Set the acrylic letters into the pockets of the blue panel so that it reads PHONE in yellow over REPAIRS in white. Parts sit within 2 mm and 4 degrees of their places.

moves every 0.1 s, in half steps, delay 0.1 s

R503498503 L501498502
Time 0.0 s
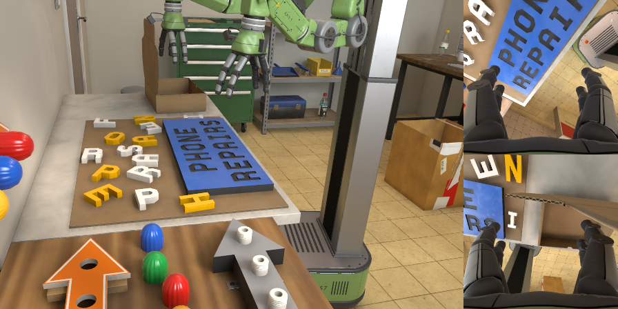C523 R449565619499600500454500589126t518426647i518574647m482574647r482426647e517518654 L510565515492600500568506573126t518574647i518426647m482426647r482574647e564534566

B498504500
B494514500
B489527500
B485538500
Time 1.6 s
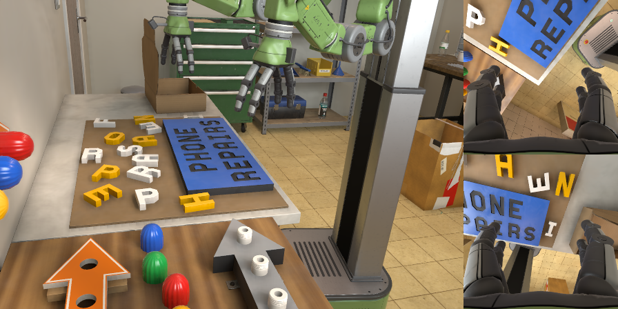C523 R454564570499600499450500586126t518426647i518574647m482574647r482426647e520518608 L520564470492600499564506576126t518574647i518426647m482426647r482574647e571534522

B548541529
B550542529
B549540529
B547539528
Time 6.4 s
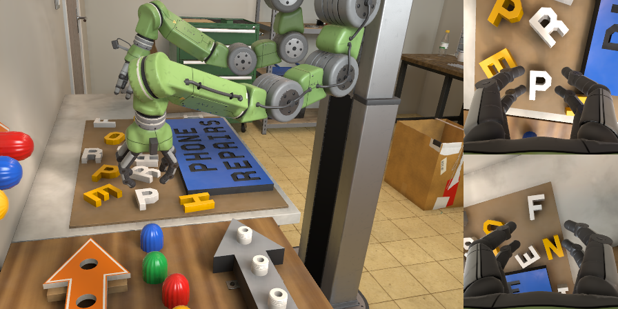C523 R417587579464593493496506600077t518453647i518546647m482546647r482454647e510560595 L456603456487593533593500537051t518537646i518470646m482470646r482530646e527560478

R503500505500502500500
Lr500503500
L502498501502500501500
hold
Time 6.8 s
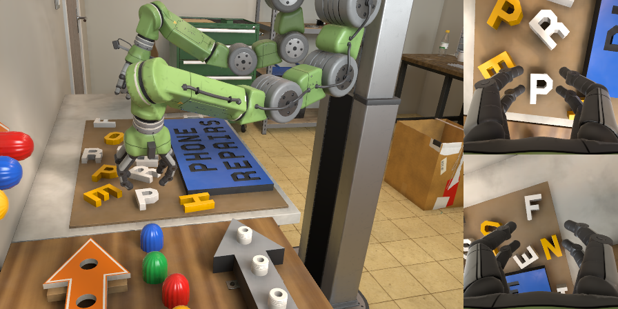C523 R417587579464593493497506600077t518453647i518546647m482546647r482454647e510560595 L456603456486593534593500537057t518537647i518464647m482464647r482536647e527560477

L502498499500500500500
hold
hold
hold
hold
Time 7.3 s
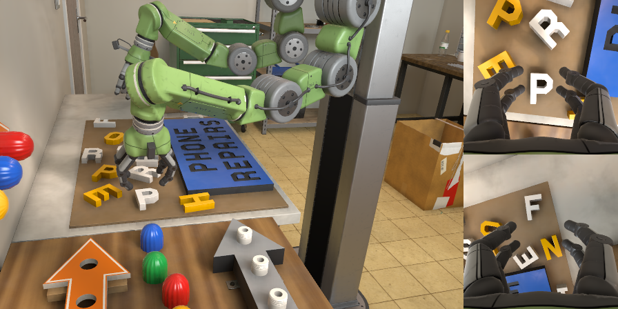C523 R417587579464593493497506600077t518453647i518546647m482546647r482454647e510560595 L456603456486593534593500537057t518537647i518464647m482464647r482536647e527560477

hold
L501498502
hold
R503498503
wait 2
L504514501
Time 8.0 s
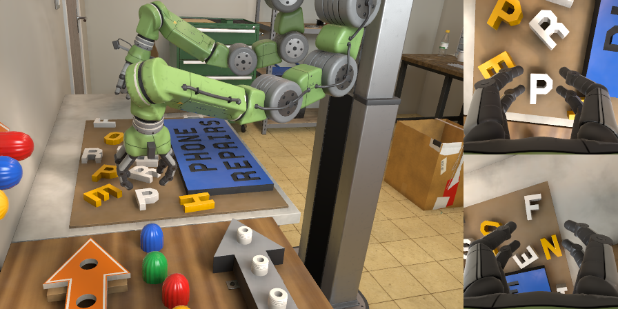C523 R417587579464593493497506600077t518453647i518546647m482546647r482454647e510560595 L456603456486593534593500537057t518537647i518464647m482464647r482536647e527560477

L506530502500502500500
L506534502
L504526501t500497500i500503500m500503500r500497500
L502514501t500495500i500505500m500505500r500495500
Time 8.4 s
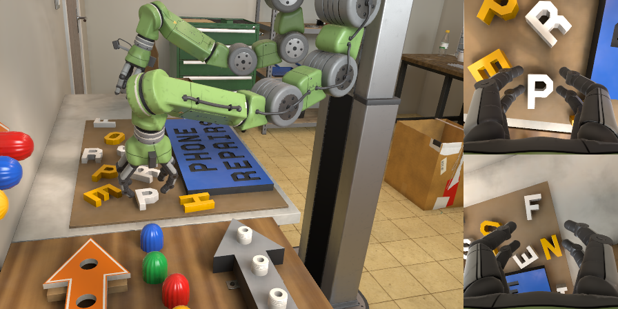C523 R417587579464593493497506600077t518453647i518546647m482546647r482454647e510560595 L457609456487593535593500536056t518536647i518464647m482464647r482536647e528563478

Lt500495500i500505500m500505500r500495500
Lt500495500i500505500m500505500r500495500
Lt500496499i500506499m500506499r500494499
Lt500487497i500519495m500519495r500482495
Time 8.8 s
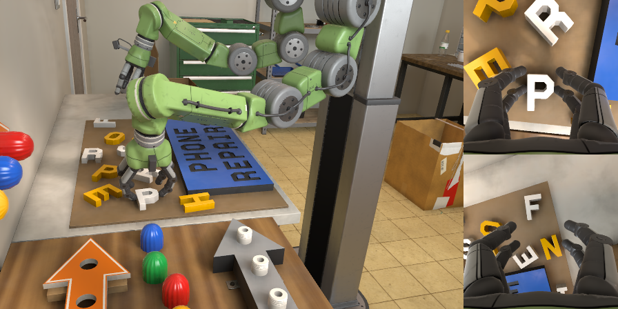C523 R417587579464593493497506600077t518453647i518546647m482546647r482454647e510560595 L456610456487593534593500536043t518530646i518471647m482469647r482531647e528563478

L502494501t500481494i500528490m500529490r500471490
L502472501t500502501i500496501m500501500r500499500
L502448501500502500500r500499501
L503440505500512500500
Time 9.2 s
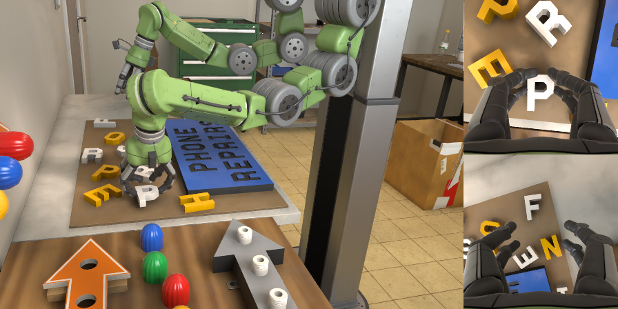C523 R417587579464593493497506600077t518453647i518546647m482546647r482454647e510560595 L456605456487593534594500535030t518525646i518479645m482470647r482531647e527561478

L504450509500526500500m500502500r500497500
L504470516500548500500
L505488520500564500500m500503499r500496499
L504496522500572500500m500504499
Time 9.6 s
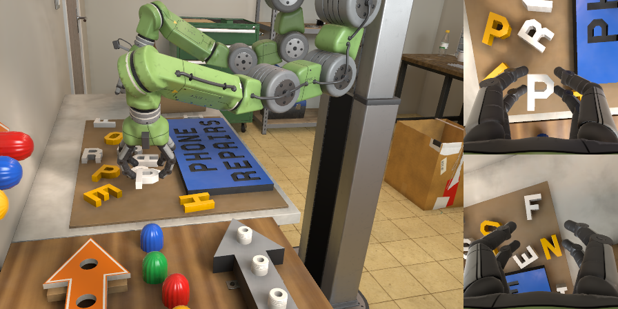C523 R417587579464593493497506600077t518453647i518546647m482546647r482454647e510560595 L457598459498593537600500504040t518528647i518472646m482469647r482531647e523551477

L506498524500574500500r500496499
L510498525500576500500r500496499
L511498526500576500500m500505499r500495499
L511496526500574500500e476468520
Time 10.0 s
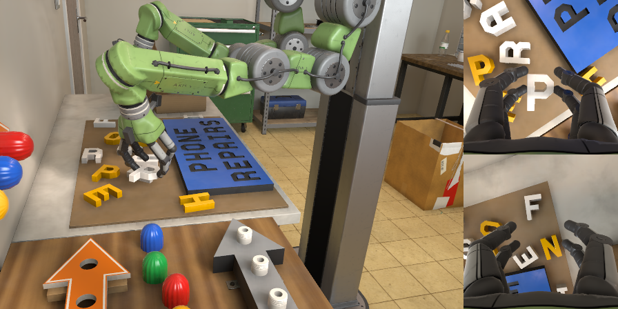C523 R417587579464593493497506600077t518453647i518546647m482546647r482454647e510560595 L460598464520593531583500445040t518528647i518472646m482469647r482530647e517540479

Re498500499 L513498527500574500500e481482524
Re498502499 L517498528500576500500m500506499r500495499e488490530
Re496504499 L521500529500576500500r500494499e497496534
L523498529500574500500
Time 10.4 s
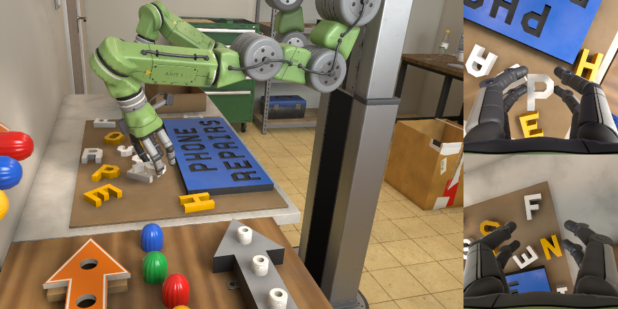C523 R417587579464593493497506600077t518453647i518546647m482546647r482454647e510560595 L463598470533593516542500409040t518528647i518472646m482470647r482530647e515538485

L525498530500574500500m500507499e512506539
L525498530500576500500e520514539
L525500530500574500500r500493499e527514539
L523498529500574500500m500507499e531514538
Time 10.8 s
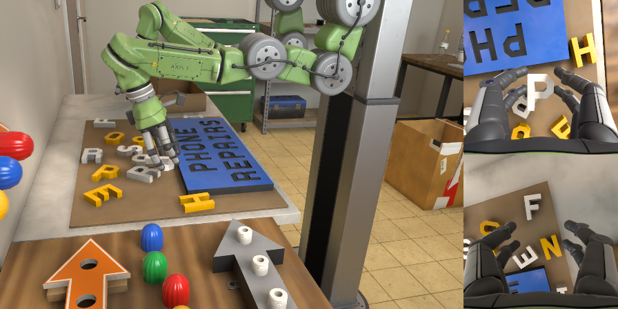C523 R417587580464593493497506600077t518453647i518546647m482546647r482454647e509560595 L468598475536593496488500401040t518528647i518472646m482470647r482530647e520540494

L525500530501576498500e537520537
L522498531501574498500m500508499r500492499e542520535
Re498492499 L522498531500574500500e547526532
Re500490500 L521500531500574500500e551532527
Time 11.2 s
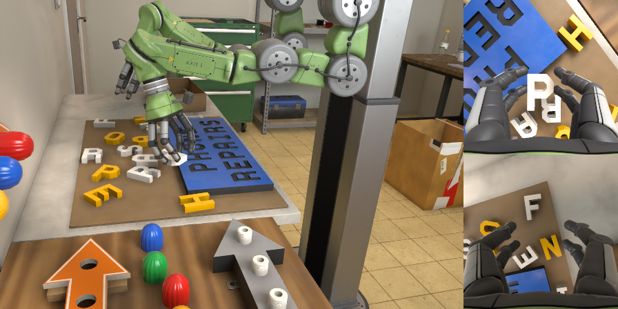C523 R417587580464593493497506600077t518453647i518546647m482546647r482454647e509560595 L472598481530593479443500418040t518528647i518472646m482470647r482530647e530544501

L521500531500574500500r500492498
L521500531501574498500m500509498
L520498533500574500500r500491498
L522500533500574500500
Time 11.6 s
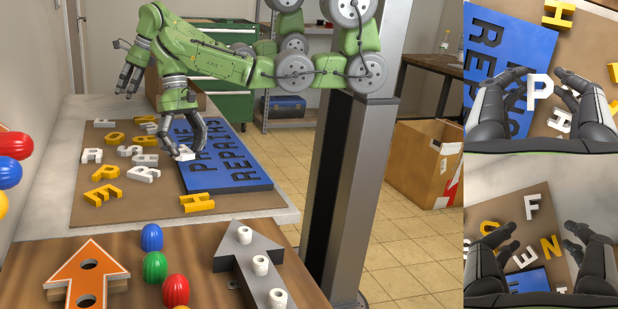C523 R417587580464593493497506600077t518453647i518546647m482546647r482454647e510560595 L475598487514593466408500461040t518528647i518472646m482470647r482530647e543551506

L524500534500572500500
L528500535500572500500m500510498
L530500535501574498500r500491498
L534500534501574498500m500510497
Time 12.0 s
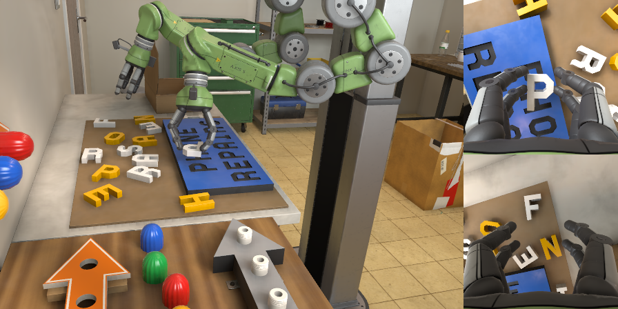C523 R417587580464593493497506600077t518453647i518546647m482546647r482454647e510560595 L480598495494593464401500515040t518528647i518472646m482470647r482530647e558557506

L538498535500572500500r500490498
L542498537500572500500m500510497
L544500537500574500500
L546500536500574500500r500490497
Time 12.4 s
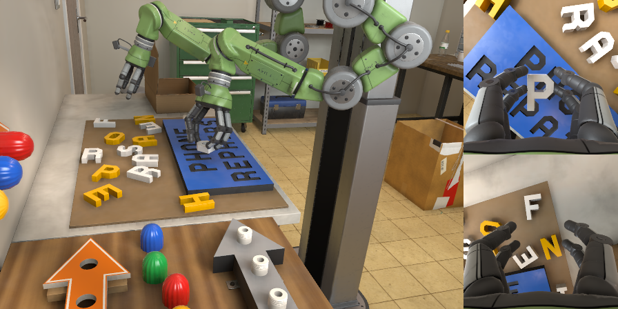C523 R417587580464593493497506600077t518453647i518546647m482546647r482454647e510560595 L488598503476593472424500565040t518528647i518472646m482470646r482530647e576558503

L546500536500572500500m500511498
L545504533500566500500r500489497
L540510528501558498500
L530516519502540499500
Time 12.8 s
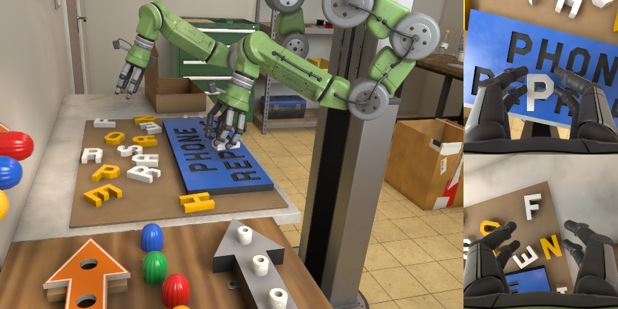C523 R417587580464593493497506600077t518453647i518546647m482546647r482454647e509560595 L498600511465593488467500595040t518528647i518472646m482470647r482530646e589563498

L518518511502522501500
L509512507500510500500m500512498
Lr500488498
hold
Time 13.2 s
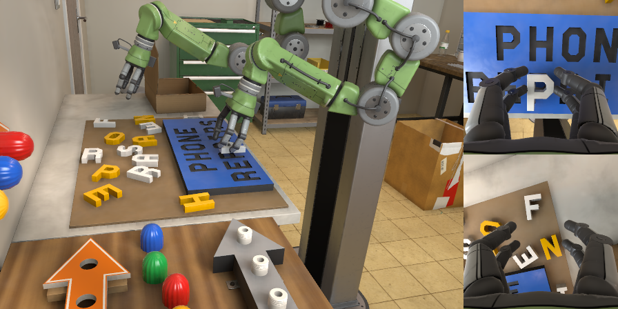C523 R417587580464593493497506600077t518453647i518546647m482546647r482454647e509560595 L499602512464593490474500597040t518528647i518472646m482470647r482530647e592565497

Lm500512497
hold
hold
Re500498500 L500506500m500512497e498512501
L500514500500498500500r500487497
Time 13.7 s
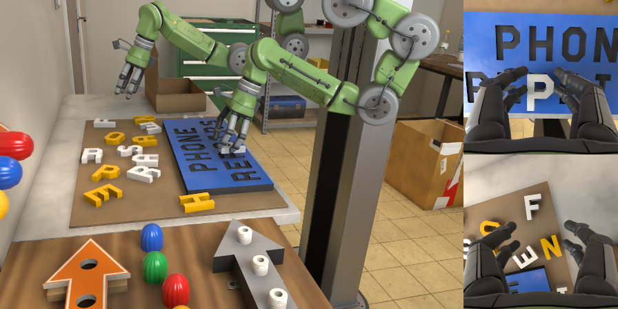C523 R417587580464593493497506600077t518453647i518546647m482546647r482454647e509559595 L499602512465593490474500596040t518528647i518472646m482471647r482530647e592566497

L502514501m500513497
L502512501
L502510501
L502506501r500486497
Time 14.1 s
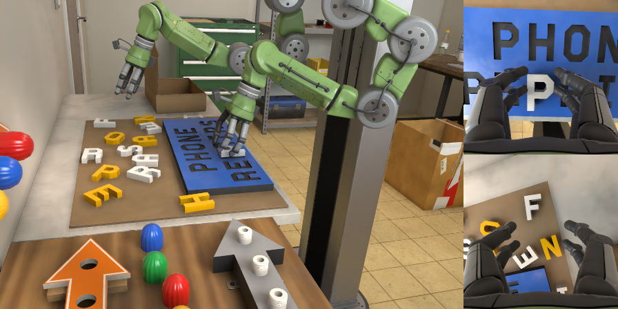C523 R417587580464593493497506600077t518453647i518546647m482546647r482454647e510559595 L499605512465593490473500596040t518528647i518472646m482471647r482530647e592567497

L502502501
hold
hold
Lt500503500i500497500m500511497r500489497e498522501
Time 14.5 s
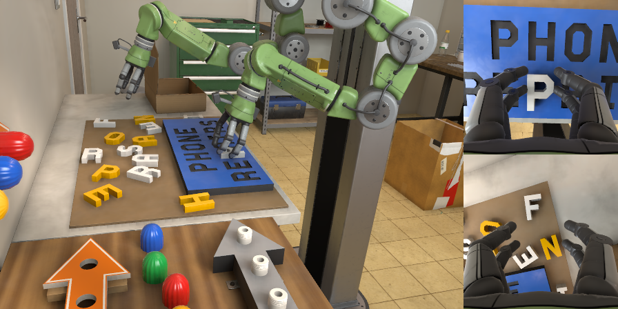C523 R417587580464593493497506600077t518453647i518546647m482546647r482454647e510559595 L499606512465593490473500596040t518528647i518472646m482471647r482530647e592567497

Lt500509500i500491500m500504498r500495498e498522501
Lt500509500i500490500m500501498r500498498
Lm500500498r500500498
Lm500499499r500501499
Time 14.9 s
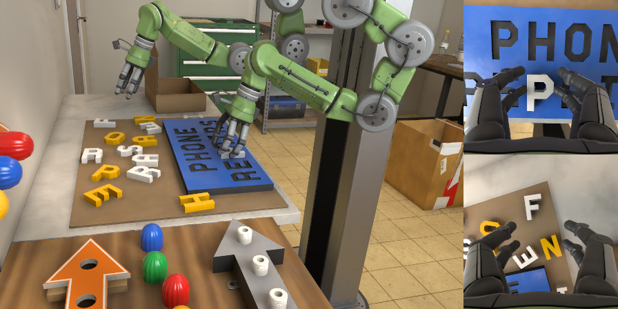C523 R417587580464593493497506600077t518453647i518546647m482546647r482454647e510559595 L499606512465593490473500596057t518537647i518464647m482469646r482530646e592569497

Lt500501500m500498500r500502500
Lm500497500r500503500
Lm500495501r500505501
Lm500495501r500506501
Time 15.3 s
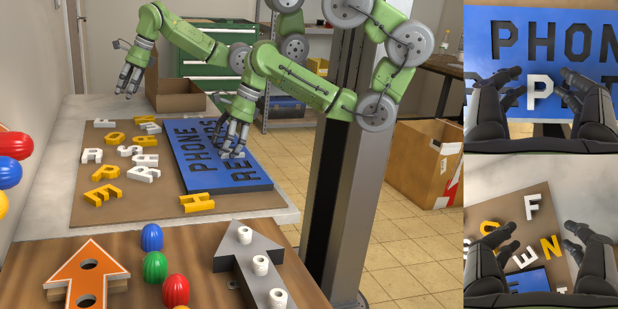C523 R417587580464593493497506600077t518453647i518546647m482546647r482454647e510559595 L499606512465593490473500596060t518538647i518462646m482467645r482533645e592569497

Lm500496501
L502494501
L502470501
L498448499t500497500i500503500m500502500r500498500
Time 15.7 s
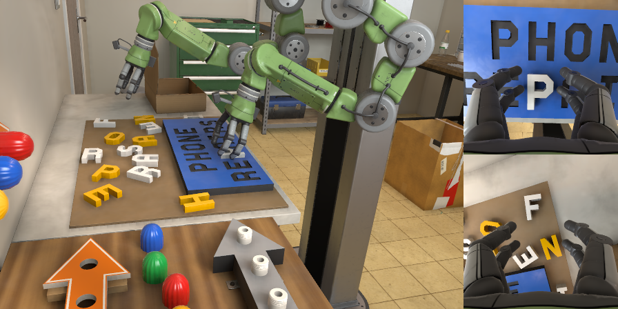C523 R417587580464593493497506600077t518453647i518546647m482546647r482454647e510559595 L499605512465593490473500596060t518538647i518462646m482462646r482538646e591569498

L483454495502502501500t500496500i500505500m500505500r500495500
L458474493504504499500t500489499i500516498m500516498r500484498
L425488485504508499500t500498500i500503500m500503500r500497500
L398494480504510501500t500502500i500497500m500496500r500504500
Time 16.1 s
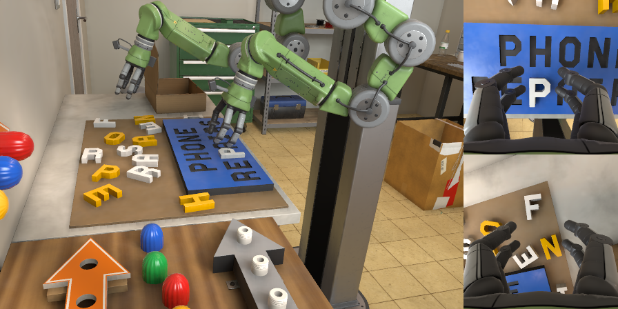C523 R417587580464593493497506600077t518453647i518546647m482546647r482454647e510559595 L492597511465593493475498597044t518531646i518471646m482471646r482529646e582568502

L384496478504510501500i500493501r500507501
L379498479504510501500
L380498477499510502500t500501500
L384500478497510503500
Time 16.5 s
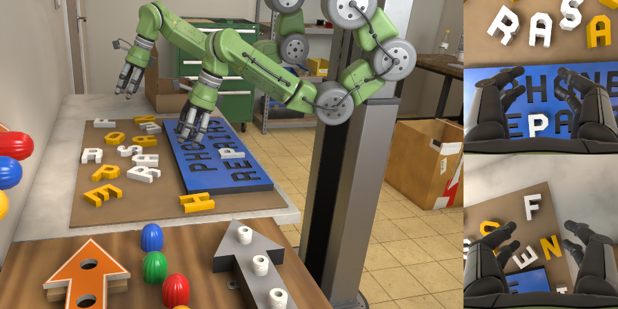C523 R417587580464593493497506600077t518453647i518546647m482546647r482454647e510559595 L467597506465594498482496598053t518535646i518465647m482465646r482535646e557568505

L395514481495508503500
L409528485495506503500
L436530491495504503500
L464524494497502503500
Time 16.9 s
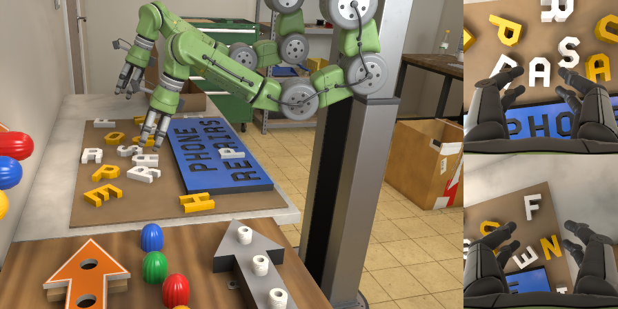C523 R417587580464593493497506600077t518453647i518546647m482546647r482454647e510559595 L446601502465594497488499599054t518535646i518465647m482465646r482535646e540567505

L488514499499502504500
hold
hold
L502500501
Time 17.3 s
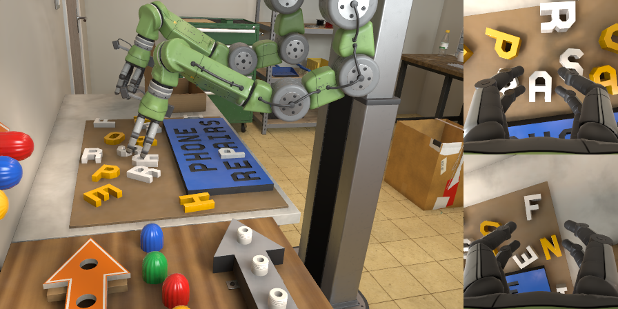C523 R417587580464593493497506600077t518453647i518546647m482546647r482454647e510559595 L443603501464593496489500599054t518535646i518465647m482465646r482535646e539568505

hold
hold
L502514499500498500500
L502528499
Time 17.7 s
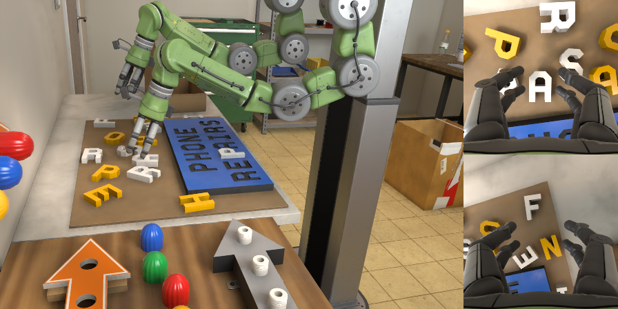C523 R417587580464593493497506600077t518453647i518546647m482546647r482454647e510559595 L442604501464593496489500599054t518535646i518465647m482465646r482535646e540568505

L502532499
L502526499t500498500i500503500m500502501r500497500
Lt500495500i500505500m500504501r500495500
L502504501i500505500m500505500
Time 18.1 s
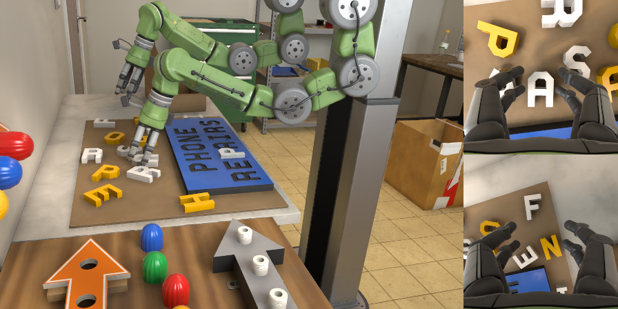C523 R417587580464593493497506600077t518453647i518546647m482546647r482454647e510559595 L443610501464593496488500599051t518534646i518466647m482465647r482533646e541570504

Lt500496500i500504500m500505500r500496500
Lt500493499i500510498m500511498r500490498
Lt500486496i500521494m500522494r500479494
L502494499t500483495i500525491m500527491r500473491
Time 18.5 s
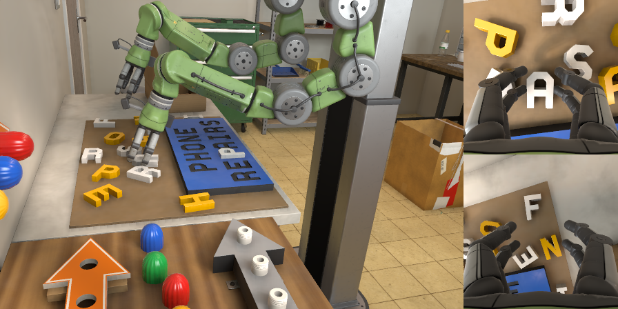C523 R417587580464593493497506600077t518453647i518546647m482546647r482454647e510559595 L443610501464593496488500599028t518523645i518479645m482470646r482529646e541570505

L502470499t500505501i500492502m500501500r500499500
L504446501
L520442512500498500500t500512503m500502500
L544452522498496499500m500503500r500498500
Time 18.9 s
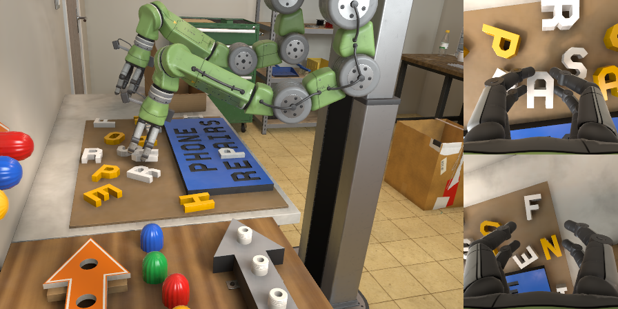C523 R417587580464593493497506600077t518453647i518546647m482546647r482454647e510559595 L443603501463593496488500599035t518526646i518475646m482469647r482530647e541567505

L575472537498494499500
L600488551500492500500m500504500r500497500
L615498557500490500500r500496500
L617500557501490498500m500504499
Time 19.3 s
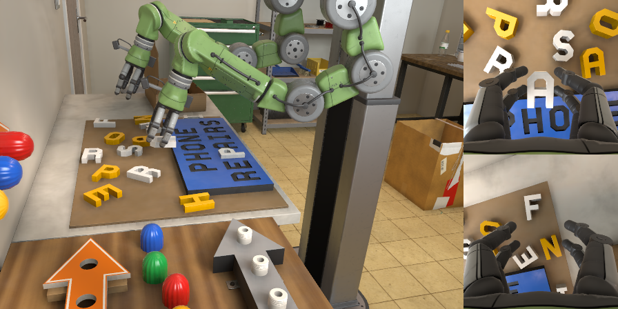C523 R417587580464593493497506600077t518453647i518546647m482546647r482454647e510559595 L463598512463593493482500598041t518529646i518471647m482470647r482531647e557569506

L616502559501492498500m500504499
L613504558501492498500m500505499r500495499
L606508552501492498500
Re500498500 L592512544501492498500m500505499r500494499e548508468
